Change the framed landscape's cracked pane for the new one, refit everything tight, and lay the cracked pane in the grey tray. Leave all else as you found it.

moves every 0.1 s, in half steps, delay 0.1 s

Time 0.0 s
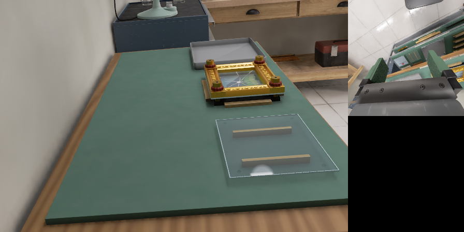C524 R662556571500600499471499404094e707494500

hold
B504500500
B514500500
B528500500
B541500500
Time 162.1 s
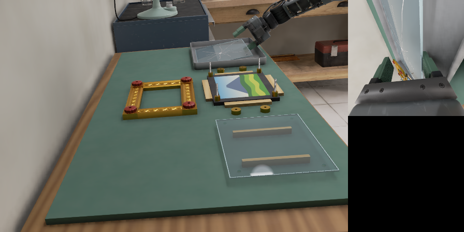C524 R560597622422562499562578500066e649542557

R500512500500500470500
R503512500499500474500
R506508500500500482500
R508506500501502489500
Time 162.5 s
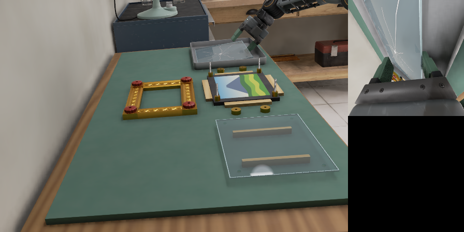C524 R561599622432574499574568500066e647547557

R508502500502500493500
R507500499500500494500
R506500500
R504500499
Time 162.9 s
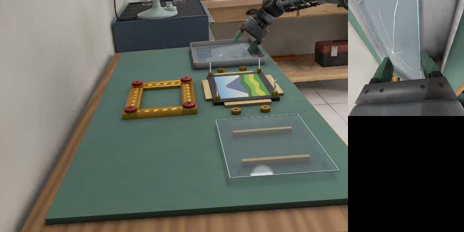C524 R562600622436576500576564499066e647546556

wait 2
R500500500
hold
R500498500
R503488500500500503500
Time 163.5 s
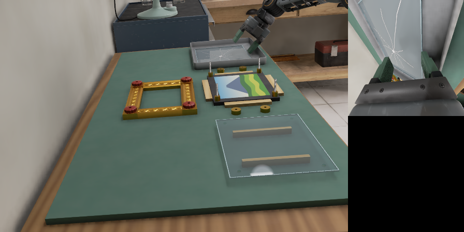C524 R563599622436576500576564499066e647546556

R504474499500500506500
R510452494499500511500
R515440481501500516496
R517446456502500520500
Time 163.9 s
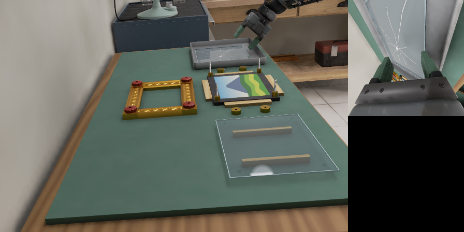C524 R564592621431572499572569499066e650536554

R516462427500500521500
R515474406499498520500
R518482393499498520500
R518488388499500520500
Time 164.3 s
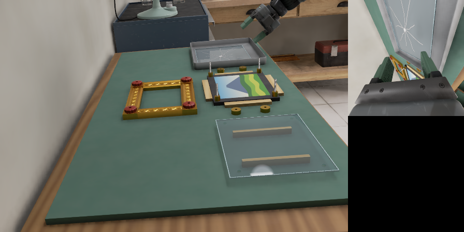C524 R568583601419559500559581500062e657517542

R518488385499500520500
R518488388500498518500
R515490390500498518500
R511492386499498517500
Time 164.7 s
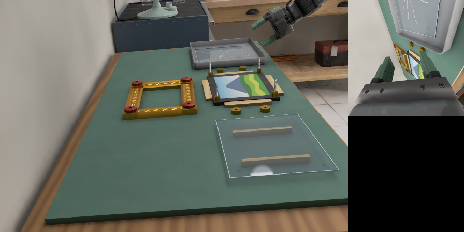C524 R572581580412548501548588500062e664505528

R508496383498498513500
R504500381498498510500
R503502380500500508500
R501502378500500506500
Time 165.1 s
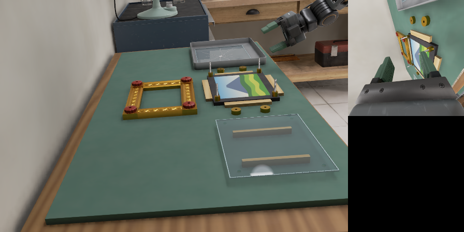C524 R574580554408540500540592499062e668499516

R503502380500498506500
R501502381498498507500
R503502380500500508500
R503502380501500507500
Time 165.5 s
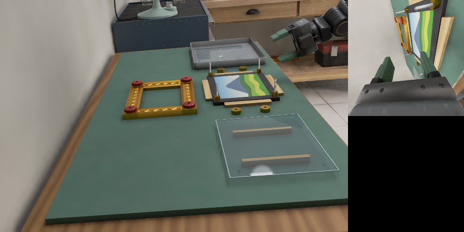C524 R575580527406535500535594499062e672496505

R503502383500500506500
R503502383498500507500
R503502380498498507500
R501502381500498506500
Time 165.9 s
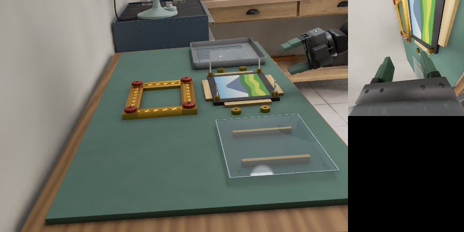C524 R576581500405530500530595500062e672496498

R501502381501500507500
R503504383500500508500
R504510387498500507500
R506516396500500506500
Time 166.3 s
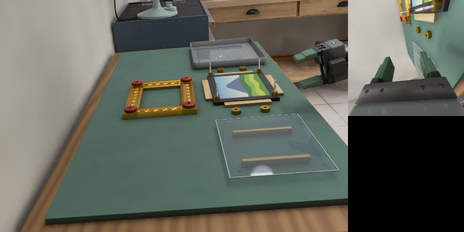C524 R577582474403525500525597500062e668498488

R509524399500500506500
R507528400500498506500
R507528403500498506500
R510526406500500506500
